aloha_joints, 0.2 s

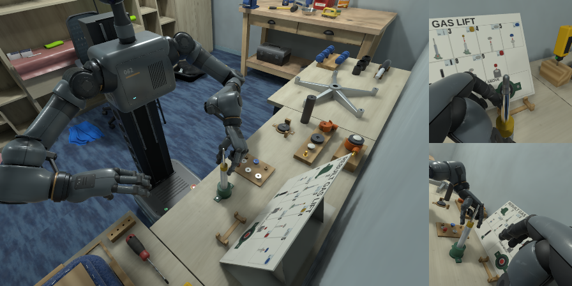R joints 9 60 20 109 111 -81 -27, 507 -319 1041, 5 42 -91, 58 73 37, 96, tips 17 -13 122, 29 106 123, 6 107 125, -18 107 121. L joints 37 41 -44 116 37 -59 75, 578 -17 942, -3 -58 -81, -100 7 -1, 29, tips 17 -17 125, 26 -80 127, 6 -44 69, -13 -41 61. Torso joints 614. Base. Camera 925 -381 1525, -53 49 -69, 70 71 -4
[0.649, 0.712, -0.775, 2.028, 0.651, -1.036, 1.312, 0.30, 0.017, -0.017, 0.125, 0.026, -0.080, 0.127, 0.006, -0.044, 0.069, -0.013, -0.041, 0.061, 0.148, 1.055, 0.344, 1.909, 1.935, -1.412, -0.479, 1.00, 0.017, -0.013, 0.122, 0.029, 0.106, 0.123, 0.006, 0.107, 0.125, -0.018, 0.107, 0.121, 0.614, 0.000, 0.000, 0.000]

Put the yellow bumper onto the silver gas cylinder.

[0.649, 0.711, -0.775, 2.028, 0.651, -1.036, 1.312, 0.70, 0.018, 0.011, 0.123, 0.029, -0.102, 0.125, 0.006, -0.044, 0.074, -0.013, -0.040, 0.066, 0.148, 1.055, 0.344, 1.909, 1.935, -1.412, -0.480, 1.00, 0.017, -0.013, 0.122, 0.029, 0.106, 0.124, 0.006, 0.107, 0.125, -0.018, 0.107, 0.121, 0.614, 0.000, 0.000, 0.000]
